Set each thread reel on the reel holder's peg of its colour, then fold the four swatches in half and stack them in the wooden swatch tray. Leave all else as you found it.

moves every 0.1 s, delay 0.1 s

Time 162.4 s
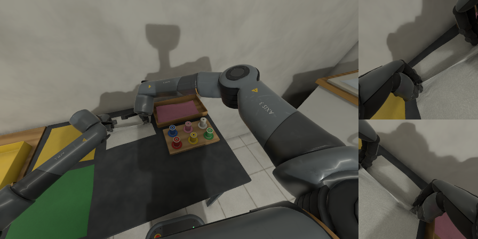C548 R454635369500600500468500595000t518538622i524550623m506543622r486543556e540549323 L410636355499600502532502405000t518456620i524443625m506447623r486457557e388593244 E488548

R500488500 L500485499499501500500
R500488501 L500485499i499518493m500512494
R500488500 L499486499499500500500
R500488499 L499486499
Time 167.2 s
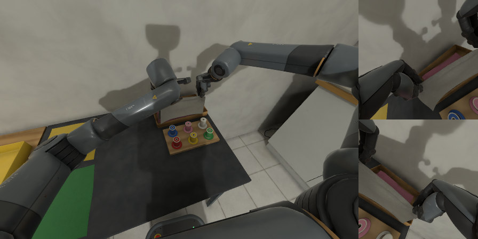C548 R527600382500600499468501595000t518538622i524550623m506543622r486543556e601532303 L483597367500600500531500405000t518455621i524443625m506447623r486457557e423580290 E488548

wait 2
R501502497 L501503498e498499500
R502506495e502497497 L502506495
R504509493 L504509493
R504510491 L504511492
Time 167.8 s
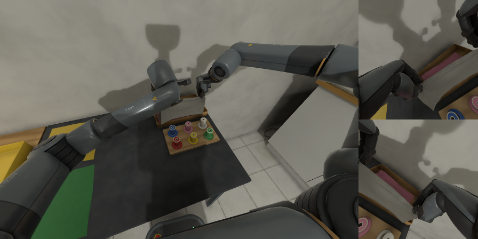C548 R528601381500600499468501595000t518538622i524550623m506543622r486543556e602531302 L483599366500600500531500405000t518455621i524443625m506447623r486457557e422580290 E488548

R504512491 L505512492
R503513493 L504513493
R502513497501500500500 L502513496
R500513500 L501513499
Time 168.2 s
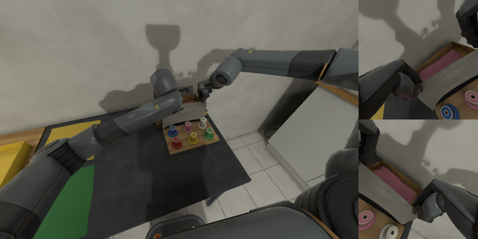C548 R529606378500600500468500595000t518538622i524550623m506543622r486543556e603532301 L485604363500600500531500405000t518455621i524443625m506447623r486457557e422583288 E488548

R499512503 L499513503
R498511506 L497511506
R497508509 L496507510
R496506512 L496505512
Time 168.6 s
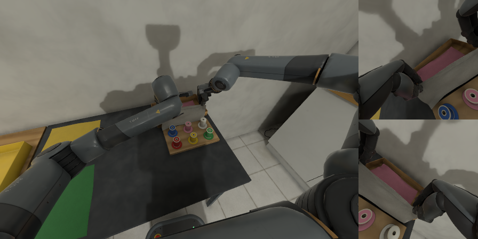C548 R529611379500600500468500595000t518538622i524550623m506543622r486543556e602534303 L485609364500600500531500405000t518455621i524443625m506447623r486457557e422585287 E488548

R496503514 L496503514
R495503514 L496503514
R495502514 L495502514
R496502514 L495502514
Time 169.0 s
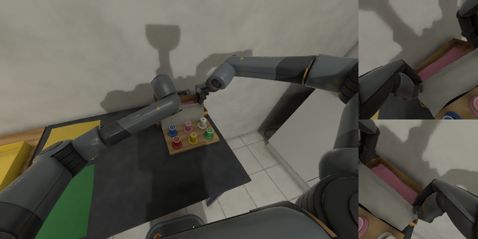C548 R527613385500600500468500595000t518538622i524550623m506543622r486543556e599536306 L483611370500600500531500405000t518455621i524443625m506447623r486457557e423584288 E488548

R495502514 L495502514
R495503514 L495503514e502494504
R495504514 L495504514e502494504
R495505513 L495505513
